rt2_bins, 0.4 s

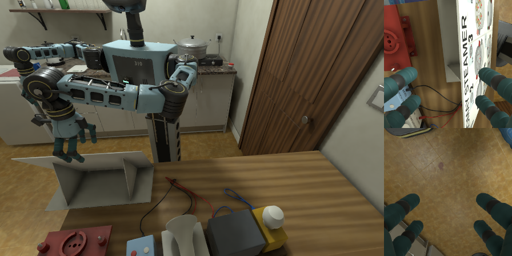R 236 -501 260, 0 -1 -100, 98 -22 0, 64, tips 19 -40 131, 19 40 131, -19 40 131, -19 -39 131. L 506 27 306, -1 0 -100, -96 -28 1, 66, tips 19 41 126, 19 -41 125, -19 -41 125, -19 41 126. Base. Camera 780 465 697, -76 -22 -61, -29 96 2

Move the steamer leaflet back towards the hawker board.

0 128 128 128 128 128 128 109 128 128 128 128 128 128 128 128 128 128 128 128 128 113 125 129 127 139 104 128 128 128 128 128 128 128 128 128 128 128 128 128 128 128
